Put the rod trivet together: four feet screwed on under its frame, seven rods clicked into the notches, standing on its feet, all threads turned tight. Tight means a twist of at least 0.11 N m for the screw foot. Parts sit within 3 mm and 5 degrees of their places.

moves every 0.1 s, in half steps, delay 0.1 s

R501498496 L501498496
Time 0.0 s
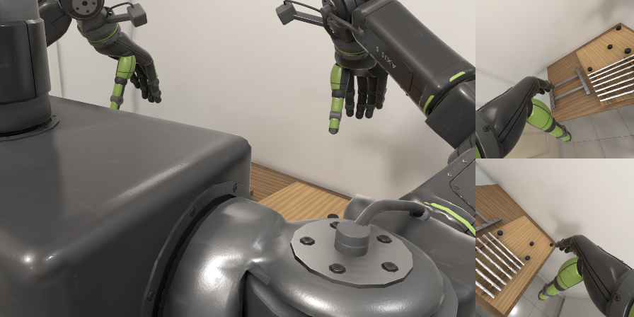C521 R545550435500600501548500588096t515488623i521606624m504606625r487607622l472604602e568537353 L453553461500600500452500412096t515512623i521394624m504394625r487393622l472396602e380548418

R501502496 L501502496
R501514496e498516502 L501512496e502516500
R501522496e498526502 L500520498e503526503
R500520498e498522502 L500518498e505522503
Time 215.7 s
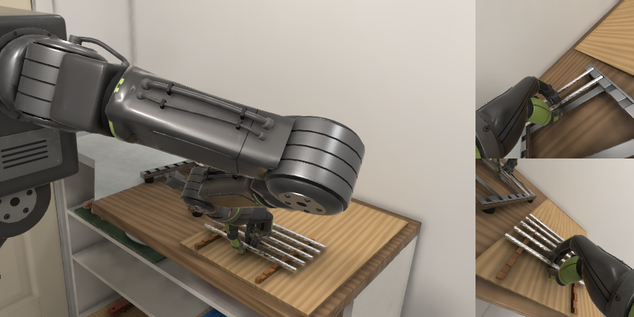C521 R508622448511598513565482574015t515532624i524562626m507561625r490541566l478539559e521543364 L489618533508599507423510437014t515467625i524438626m506438625r491460566l479461560e393550529

L495474497
L498478502e503484503
L507486508i500499500m500499500
L509500508
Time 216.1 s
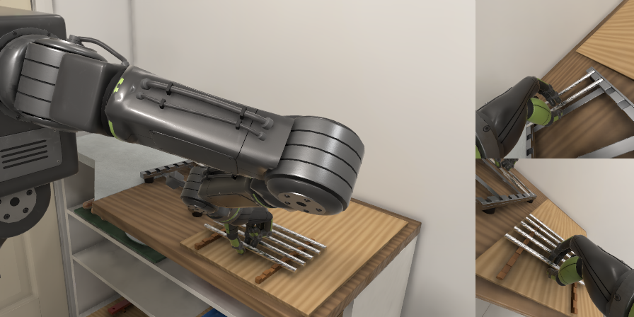C521 R508622448512598513565482574015t515532624i524562626m507561625r490541566l478539559e521543363 L489615532507600507423510437012t515467625i524440625m506440625r491460566l479461560e392547530

L503520503
L498528500
L496522499
L498512500
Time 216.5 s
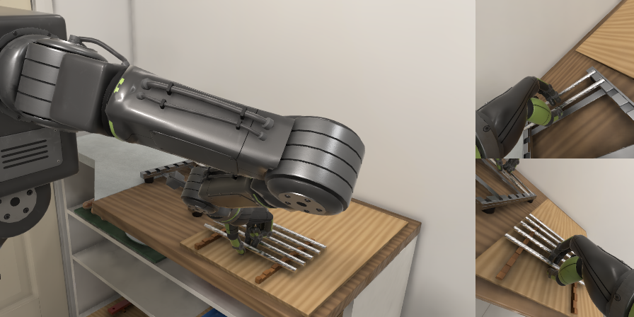C521 R508622448511598513565482574015t515532624i524562626m507561625r490541566l478539559e521543363 L490618534507600507423510437013t515467625i524439625m506439625r491460566l479461560e394549528

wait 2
Lt500501500
hold
R498498502t500505500i500494500m500495500 Lt500498499
R499498504500498500500 Lt501491498i499503499m500503499r500500499l500500499
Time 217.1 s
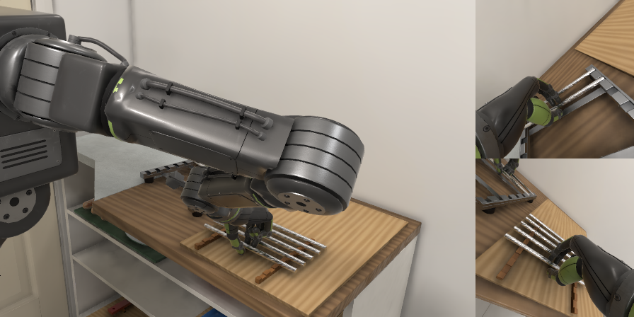C521 R508622448512598513565482574015t515532624i524562626m507561625r490541566l478539559e521543364 L490619534507599507423510437012t515467624i524439625m506440625r491460566l479461560e394550528

R499498504t500505500m500499500 Lt501483495i499507498m500507498r500500497l500500497
Rt501503499i499498499m500499499 Lt502479492i499510497m499509496l501500497
Rt501508497i499496498m499497498r500500497l501501498 Li499508497r500500497
Rt501510496i499495497m499496498 Lt502482493m499508496r500500497l501499498
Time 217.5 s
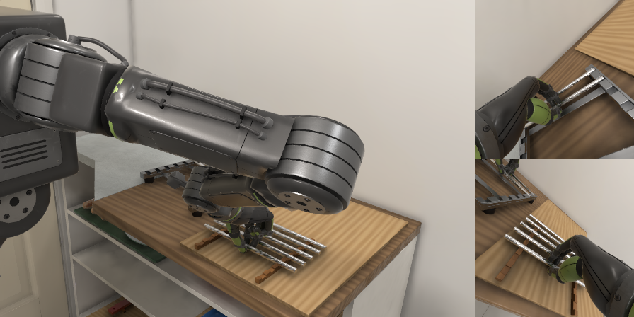C521 R508622448511598513564482575007t515535625i524557626m507558625r490541566l478539559e521543364 L490619534507599507423510437005t515462623i523442624m506442624r491460564l479461558e394550528

Rt501512495i499493497m499495497r500500497l501501497 Lt502483494l500500498
Rt502517493i498491496m500493496r500500497 Lt502484494i499507498m500507497r499500497l500500498
R498492502t502518492i498490496m500492496l500500498 L498498502t502485494i499506498r499500497l500500498
R498480502t502519492i498489496m500491496r500500497l500500498 L498494502t502486495m500506498l500499498
